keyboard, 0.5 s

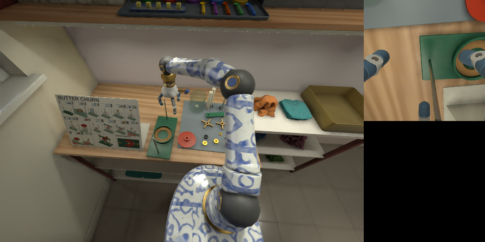R -60 594 540, 1 100 -1, -66 0 -76, 102, tips 0 -59 147, 51 29 147, -51 29 147. Base. Camera 737, 0 81 58, 100 0 0

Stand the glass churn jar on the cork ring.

> d88 r19 w62 e17 z19 thumb 0 -8 -1 index 7 4 0 middle -6 4 -1
